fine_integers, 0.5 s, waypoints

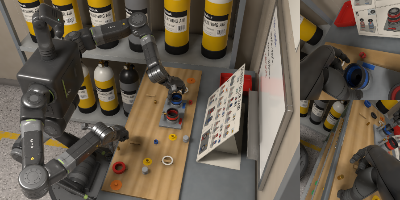R 327 -149 884, 0 0 -100, 21 98 0, 47, tips 15 4 124, 15 89 125, 6 44 74, -10 41 66, -22 39 59. L 547 180 907, 0 0 -100, -66 -75 0, 48, tips 15 -4 124, 15 -89 125, 7 -43 73, -10 -41 64, -22 -40 58. Base. Camera 735 -979 2049, -19 68 -70, 97 23 -5
32723,-14949,88432,-3280,-31206,59,4681,1498,445,12449,1499,8888,12548,626,4364,7417,-968,4056,6572,-2161,3946,5935,54690,18014,90692,-29392,10986,35,4774,1535,-365,12444,1450,-8931,12544,659,-4349,7349,-998,-4080,6395,-2187,-3995,5807,0,0,0

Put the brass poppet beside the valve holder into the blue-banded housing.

32709,-14961,88441,-3281,-31205,58,4665,1492,455,12450,1502,8905,12548,628,4336,7458,-968,4033,6511,-2135,3932,5864,51780,17992,93588,-28202,13727,43,4747,1529,-378,12446,1454,-8953,12543,660,-4357,7394,-999,-4076,6559,-2123,-3935,5947,-6,-4,-2
